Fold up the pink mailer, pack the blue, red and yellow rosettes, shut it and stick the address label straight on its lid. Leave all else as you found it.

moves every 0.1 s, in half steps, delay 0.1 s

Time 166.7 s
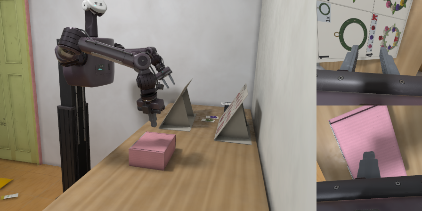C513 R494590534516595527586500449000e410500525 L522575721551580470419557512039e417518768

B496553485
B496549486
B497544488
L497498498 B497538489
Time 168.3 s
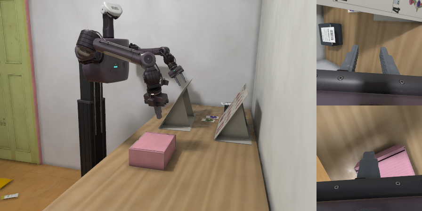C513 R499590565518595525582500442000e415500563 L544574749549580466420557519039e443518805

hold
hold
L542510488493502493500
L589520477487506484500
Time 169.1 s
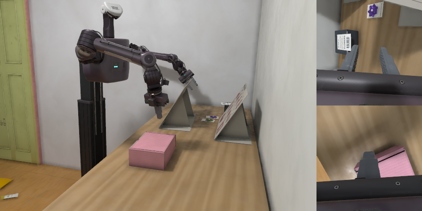C513 R500590566518595525582500442000e416500563 L569580742557568453430569515039e458519805

L598526475484504481500
L595532476483504479500
L590542480487504474500
L584554485491502472500
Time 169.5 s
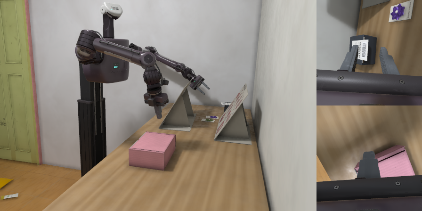C513 R499590565518595525582500442000e415500563 L591588737564552444442581508039e477520800

L570568490494500467500
L555572492495500465500
L526546491496500478500
L505514493499500492500
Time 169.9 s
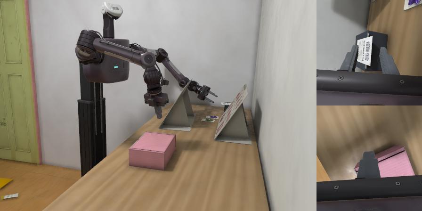C513 R500590565518595525582500442000e415500563 L605602735573534441461592505039e499523785

hold
L494496501
hold
hold
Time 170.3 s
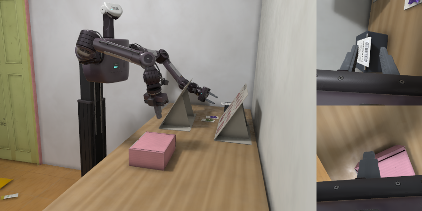C513 R499590566518595525582500442000e415500563 L605603735574533441463593504039e501525783

hold
L498500499
hold
hold
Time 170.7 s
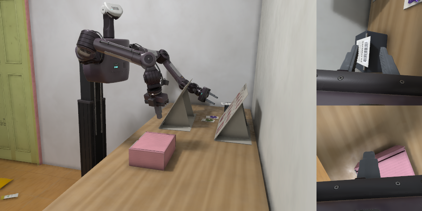C513 R499590566518595525582500442000e415500563 L606603735574533441462593505039e502525783

hold
hold
L521506498
L541514497500502500500e527536461
L544516496
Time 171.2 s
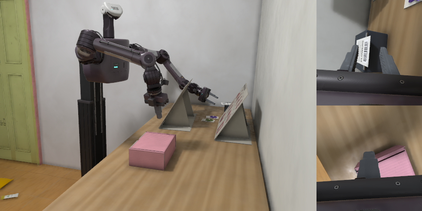C513 R499590566518595525582500442000e415500563 L607604735574533441462593505039e503527781

L537516499
L532510496
L525508496
L511502498
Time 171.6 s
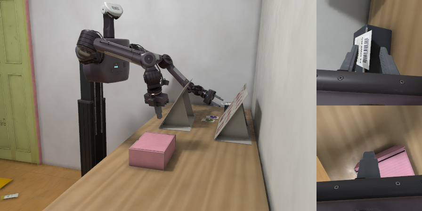C513 R499590566518595525582500442000e415500563 L617608734573533440462592505039e508535772

L501498498
L497496500
hold
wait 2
L496494499
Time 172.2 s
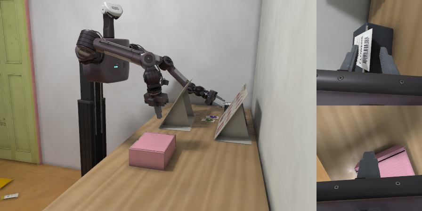C513 R499590566518595525582500442000e415500563 L619609734573533440462593505039e509537770

hold
hold
L497496498
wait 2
L496496499498500499460
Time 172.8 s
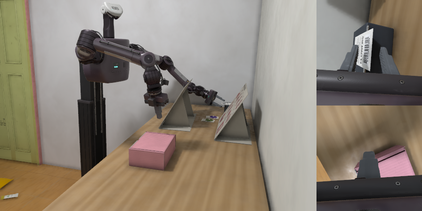C513 R499590566518595525582500442000e415500563 L619608734573533440462593505039e509537770

hold
hold
hold
hold
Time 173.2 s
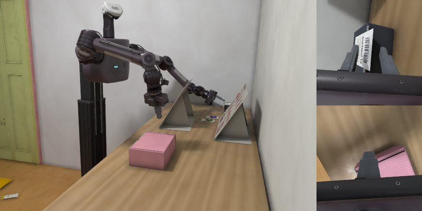C513 R499590566518595525582500442000e415500563 L619608734573532440463593504031e508537770

hold
hold
hold
hold
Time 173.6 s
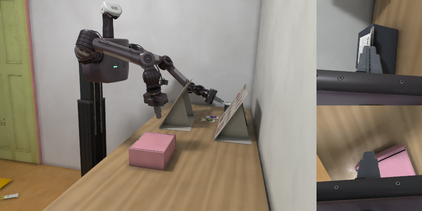C513 R499590565518595525581500442000e415500563 L619605734574530440465594504000e509537770

hold
L494518498503500507500
hold
L493516500
